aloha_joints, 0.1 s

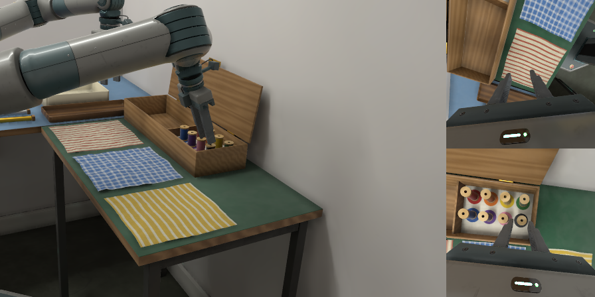R joints 112 25 -119 99 -92 63 -104, 699 -116 866, 34 -1 -94, -3 -100 -1, 40. L joints 99 50 -81 112 101 -102 2, 544 268 953, 0 0 -100, -88 -48 0, 51. Torso joints 568. Base. Camera -29 -1290 1382, 52 77 -37, 84 -53 8
[1.734, 0.876, -1.422, 1.959, 1.770, -1.780, 0.041, 0.40, 1.961, 0.431, -2.070, 1.725, -1.610, 1.095, -1.815, 0.31, 0.568, 0.000, 0.000, 0.000]

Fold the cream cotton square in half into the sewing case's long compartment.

[1.721, 0.912, -1.417, 1.983, 1.764, -1.779, -0.036, 0.40, 1.982, 0.407, -2.056, 1.736, -1.566, 1.122, -1.713, 0.34, 0.567, 0.000, 0.000, 0.000]
